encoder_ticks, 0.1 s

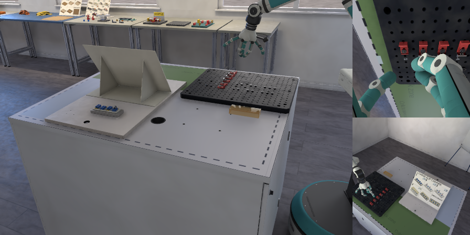R joints 27 28 87 -2 51 -42, 634 -295 134, 20 -13 -97, 95 28 16, 150, tips 0 -118 127, 14 -4 146, 8 11 147, -69 95 130, -29 -9 147. Torso joints 713. Base. Camera 781 1468 624, 13 -88 -45, -99 -12 -4
2353,2366,3034,2029,2633,1574,150,0,-118,127,14,-4,146,8,11,147,-69,95,130,-29,-9,147,713,0,0,2048

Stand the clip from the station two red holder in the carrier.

2335,2488,2897,2032,2721,1646,150,0,-118,127,14,-4,146,8,11,146,-69,95,129,-29,-9,147,713,0,0,2048
